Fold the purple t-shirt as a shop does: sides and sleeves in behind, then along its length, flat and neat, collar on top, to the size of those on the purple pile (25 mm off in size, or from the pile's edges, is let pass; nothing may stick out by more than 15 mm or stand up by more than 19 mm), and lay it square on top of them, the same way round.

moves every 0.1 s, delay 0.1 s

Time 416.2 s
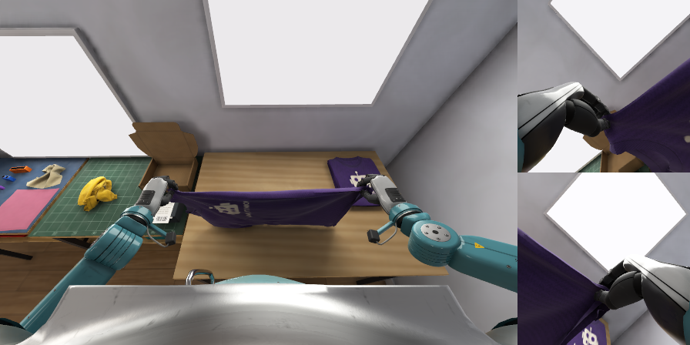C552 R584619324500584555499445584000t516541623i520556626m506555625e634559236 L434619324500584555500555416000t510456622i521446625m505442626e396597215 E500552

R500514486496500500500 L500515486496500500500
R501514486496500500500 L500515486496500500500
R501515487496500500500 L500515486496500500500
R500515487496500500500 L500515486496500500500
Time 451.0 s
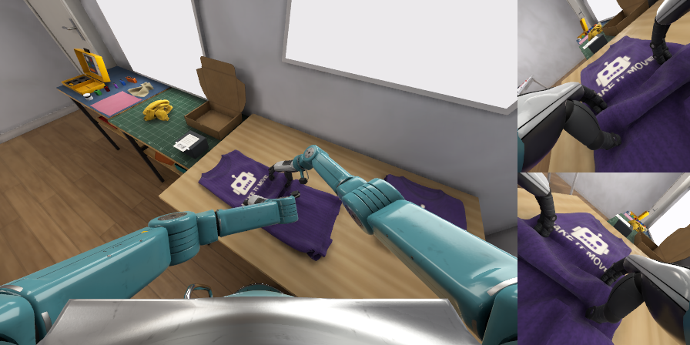C552 R525662364493599492416499555064t516507624i521587625m504585625e561585294 L502662328505599510584501445063t515491625i521413625m504414625e456596282 E500552

Ri500501500 Lt500509498
Rt500509501i500493501m500498501 Lt500491500i500504500m500501500
Rt501528499i499482500m500490500 Lt501472500i499516501m500508500
Rt503543495i499474498m500485499 Lt502458495i499526499m500514499
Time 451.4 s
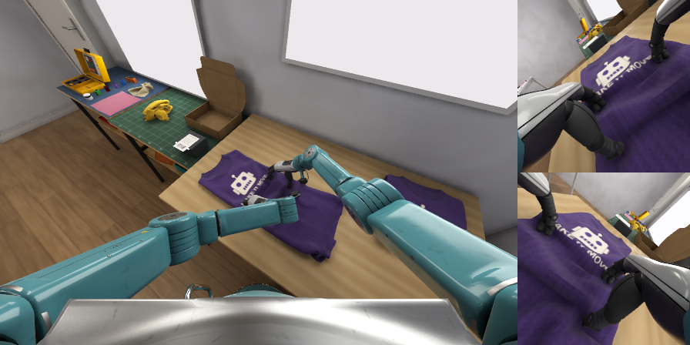C552 R525662364493599492416498555070t515503624i521587625m504589625e561585294 L502662328505599510584501445072t515497624i521410625m504411625e456596282 E500552

Rt503543490i499474496m500483498 Lt503457490i499526497m500516498
Rt502528491i500482495m500486498 Lt502471491i500521495m500517498
Rt500505498i500496499m500495500 Lt501489497i500512497m500513499
Rt498482505i501510502m500506502 Lt499503503i500504500
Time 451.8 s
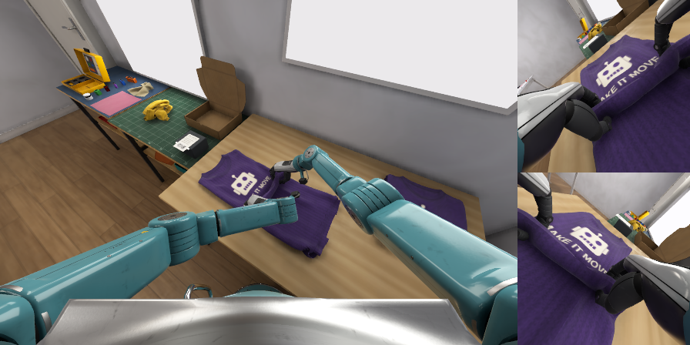C552 R525662364493599492416499555009t517543618i520564623m504570623e561585293 L502662328505599510584501445007t517455617i520436623m504430623e456596282 E500552

Rt498470506i501518502m500512502 Lt499508504i500501501m500504501
Rt498470505i501518502m500512502 Lt498508504i500500501
Rt499477502i500514501m500510502 Lt499507503
Rt499484500i500508500m500507501 Lt499505502i501499501m500502501
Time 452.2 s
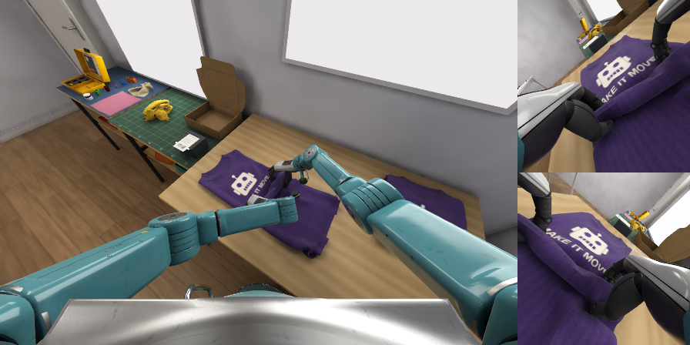C552 R525662364493599492416499555050t515515624i521581625m504580624e561585294 L502662328505599510584502445012t516463622i520437624m504434624e456596282 E500552

Rt499489499i500505500m500506501 Lt499504501
Rt499500500i500499500m500500501 Lt499504501i500498500m500501501
Rt500509500i500497500m500499500 Lt500507502i500495501m500497501
Rt501524498i499487499m500494499 Lt500515502i500488501m500490501
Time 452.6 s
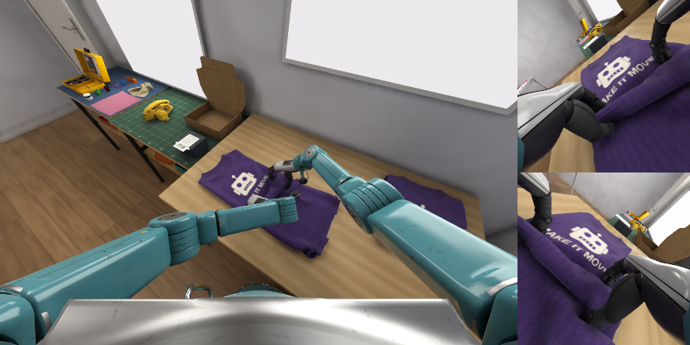C552 R525662364493599492416498555064t515505624i521586625m504583625e561585294 L502662328505599510584502445016t515466623i521436625m504435625e456596282 E500552

Rt503537493i499479497m500489498 Lt500519501i500485501m500485501
Rt503540488i499474495m500485497 Lt499518500i500487500m500486500
Rt502524492i500482496m500487498 Lt499515499i500490499m500489500
Rt500506500i500492499m500491500 Lt500511499m500492500
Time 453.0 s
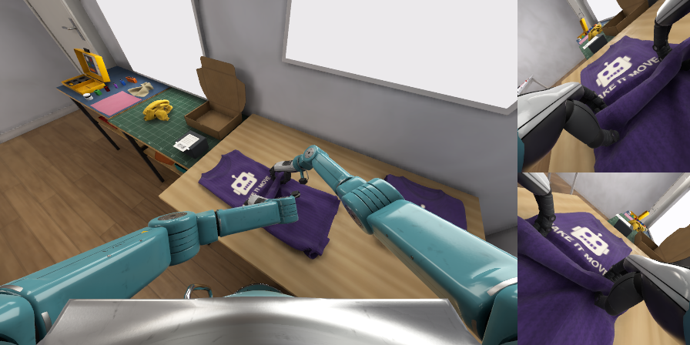C552 R525662364493599492416499555009t517543617i520563622m504570622e561585294 L502662328505599510584501445047t515483624i521421625m504422625e456596282 E500552

Rt499496503i500498500m500496501 Lt500508500i500496500
Rt499493504i500500501m500498502 Lm499496501
Rt499493503m500498501 Lt500499501i500500501
Rt499494502i500501501 Lt501485500i500509500m500503500
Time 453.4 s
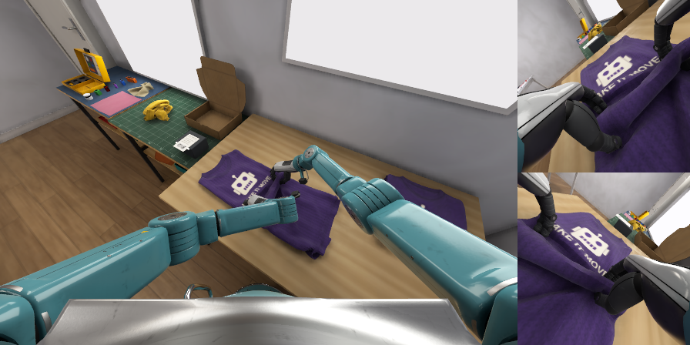C552 R525662364493599492416499555012t516538621i520564624m504566624e561585294 L502662328505599510584501445060t515491624i521416625m504417625e456596282 E500552

Rt499496502 Lt502473496i500517498m500508499
Rt499496502i501501501m500499501 Lt503464492i499523496m500512498
Ri501502501 Lt501476494i499516497m500512499
Rt500497501i500501501 Lt500493499i500506499m500508500
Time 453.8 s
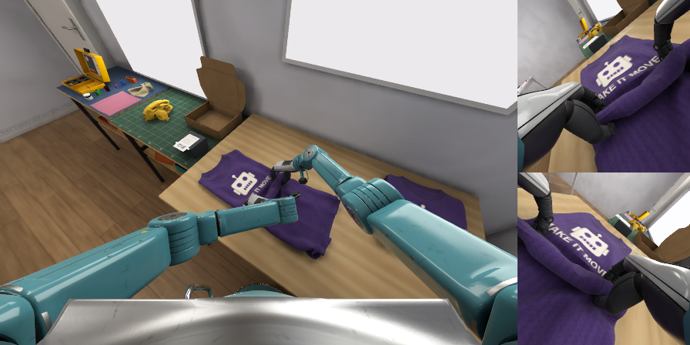C552 R525662364493599492416498555017t515533624i521564625m504565625e561585294 L502662328505599510584501445016t517462620i520435623m504426623e456596282 E500552

Rt500498500m500499500 Lt499505503i500501501m500505501
Lt499507503i501499501
Lt499507503m500502501
Lt499505502i500499501
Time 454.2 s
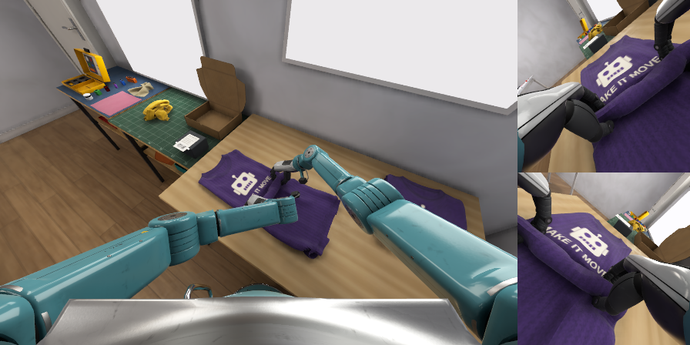C552 R525662364493599492416498555018t515532624i521565625m504565625e561585294 L502662328505599510584502445014t516464622i521437624m504432624e456596282 E500552

Lt499504502i500499501
Lt499503501i500499501
hold
Lt500503501m500502501
R501501499t500497501i500502500m500501501 L500501500t500504501i500498501m500500501
R501500499t500496501i500503500m500502501 L500498500t500505501i500496501m500499501e499497504
R501499499t500492501i500505500m500506500 L501498500t499509500i500493500m500496500e499497505
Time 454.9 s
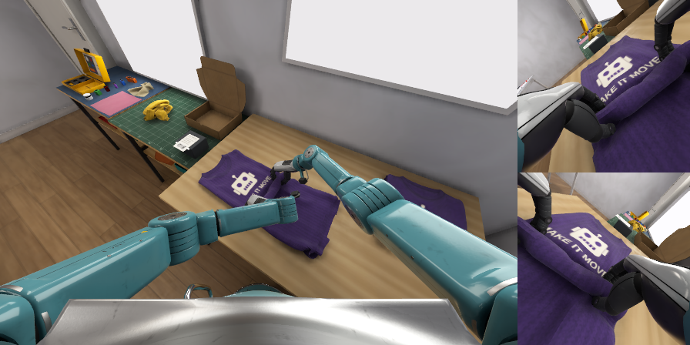C552 R525662364493599492416499555019t515531624i521565625m504565625e561585294 L502662328505599510584502445019t516468624i521436625m504433625e456596282 E500552

Rt500488500i500510500m500510500 Lt499513501i500490500m500492500
Rt500487500m500511500 Lm500492500
Rt500489500m500509500 Lt500508500i500495500m500493500
Rt500492500m500506500 Lt501505500m500497500
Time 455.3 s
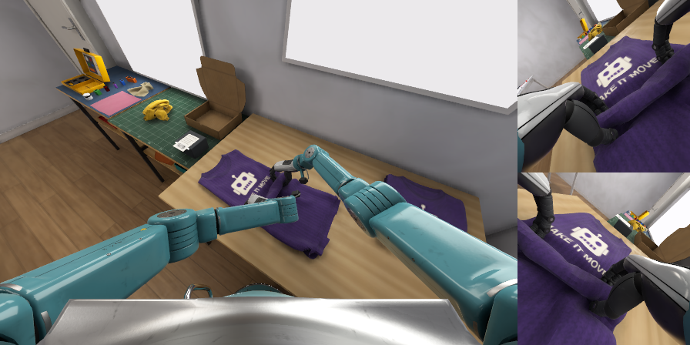C552 R525661363493599492416499555039t515520624i521574625m504574625e562586292 L502661328505599510584501445039t515480625i521426625m504426625e456595283 E500552

Lm500499500
Rt500498500 Lt500501500m500501500
Rt500504500i500498500 Lt500499500
Rt501515498i500492499m500496499
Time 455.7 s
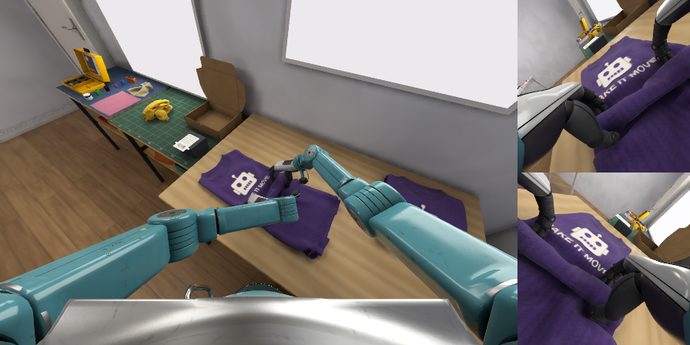C552 R525661363493599492416499555050t515513624i521576625m504579625e562586293 L502661328505599510584501445045t515484624i521424625m504424625e456595283 E500552

Rt501526495i500486497m500492498
Rt502530492i500482496m500489498
Rt501516496i500490498 Lt500499500
Rt500504499i500497500m500497500 Lt500494500i500504500m500501500
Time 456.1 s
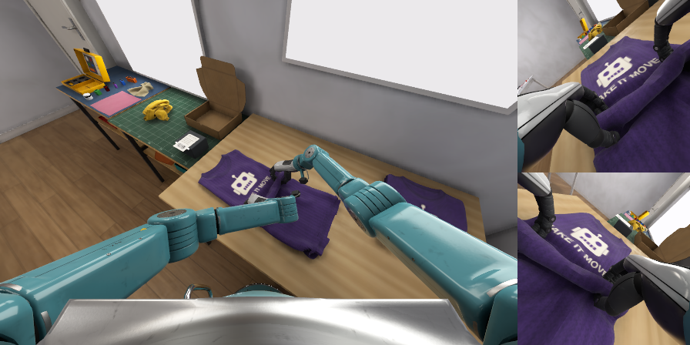C552 R525661363493599492416499555011t517539619i521561623m504570623e562586293 L502661328505599510584501445044t515483624i521424625m504424625e456595283 E500552

Rt499492503i500504501m500502501 Lt501483497i500511498m500505499
Rt499483504i500510502m500505502 Lt502473493i499517496m500509498
Rt499482504i500511502m500505502 Li499514497m500509498
Lt500493498i500506499m500506499
